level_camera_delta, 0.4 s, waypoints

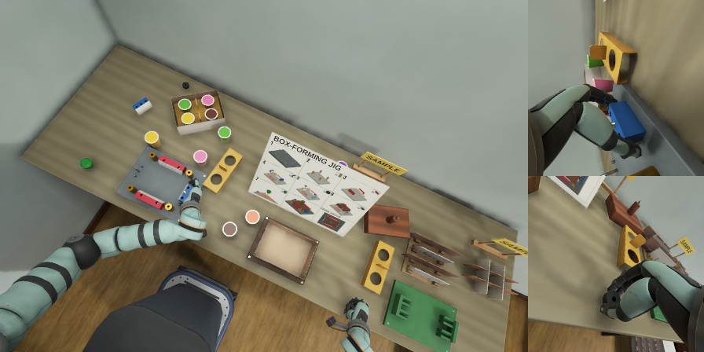R 397 941 -154, 0 100 0, 75 0 67, 19, tips 12 21 104, 18 52 105, 3 54 105. L -173 924 220, -56 78 27, -43 0 -90, 72, tips 12 3 104, 18 -82 105, 3 -81 105. Base. Camera 964, 10 95 30, 99 -11 0

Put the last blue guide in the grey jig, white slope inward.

R457466523500475500485t501511497i499493497m500497499 L498464502499498499501t500500500i500500500m500500500 B500500500
